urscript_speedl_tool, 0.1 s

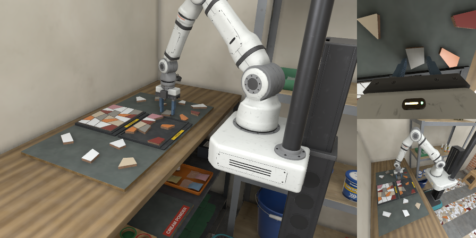R -35 540 1321, 0 100 0, 88 0 -48, 53. Base. Camera 573, 1 40 92, 100 -4 0

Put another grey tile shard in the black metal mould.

speedl(in_tool([-0.001, 0.001, 0.009, 0.00, 0.00, 0.00]), a=5)
rq_move(168)
set_base([0.000, 0.000, 0.00])
